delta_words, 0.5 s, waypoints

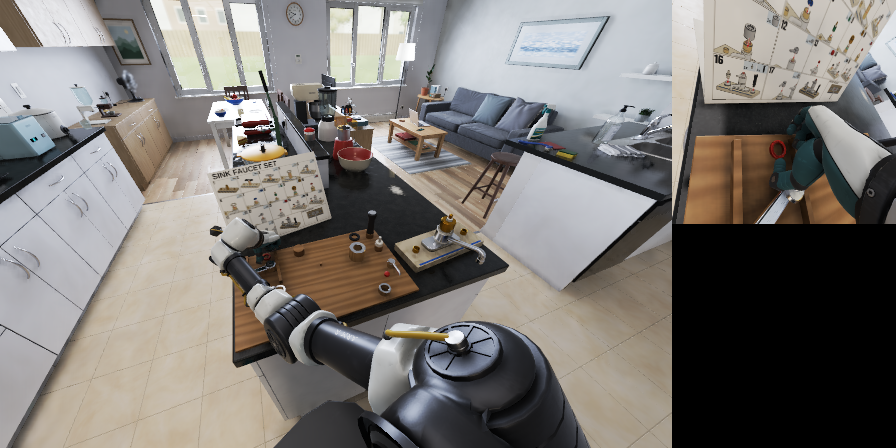R -250 600 565, 0 100 0, 23 0 97, 26, tips 16 19 106, 16 75 108, 6 44 74, -10 40 66, -22 39 60. Base. Head -42 38. Camera 624, 0 63 78, 100 0 0

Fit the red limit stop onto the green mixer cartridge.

R down 17 close 1t500502500i500498500m500500500r500500500l500500500 B500500500
